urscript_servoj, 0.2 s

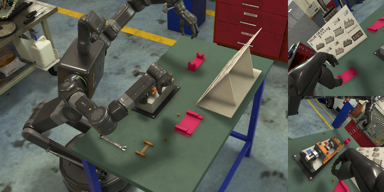R joints 115 43 -77 91 123 -82 -36, 494 -122 996, 0 0 -100, 0 100 0, 0, tips 15 36 124, 16 58 126, 7 44 63, -10 42 56, -22 41 51. L joints 141 55 -102 88 104 -75 12, 568 283 1062, 0 0 -100, -93 37 0, 46, tips 14 -16 125, 24 -76 125, 6 -77 125, -10 -40 66, -21 -39 59. Torso joints 151. Camera 797 -1372 2119, -22 71 -67, 97 23 -7
servoj([2.0138, 0.7537, -1.3461, 1.5927, 2.1493, -1.4236, -0.6339]) # right
rq_move(254) # right
set_thumb([0.015, 0.036, 0.124]) # right
set_index([0.016, 0.058, 0.126]) # right
set_middle([0.007, 0.044, 0.063]) # right
set_ring([-0.010, 0.042, 0.056]) # right
set_little([-0.022, 0.041, 0.051]) # right
servoj([2.4680, 0.9542, -1.7774, 1.5280, 1.8140, -1.3061, 0.2157]) # left
rq_move(134) # left
set_thumb([0.014, -0.016, 0.125]) # left
set_index([0.024, -0.076, 0.125]) # left
set_middle([0.006, -0.077, 0.125]) # left
set_ring([-0.010, -0.040, 0.066]) # left
set_little([-0.021, -0.039, 0.059]) # left
set_torso([0.151])

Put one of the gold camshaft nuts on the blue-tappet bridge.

servoj([2.0317, 0.6903, -1.3182, 1.5554, 2.2243, -1.5099, -0.7239]) # right
rq_move(255) # right
set_thumb([0.016, 0.047, 0.120]) # right
set_index([0.018, 0.046, 0.121]) # right
set_little([-0.021, 0.041, 0.051]) # right
rq_move(132) # left
set_thumb([0.015, -0.016, 0.124]) # left
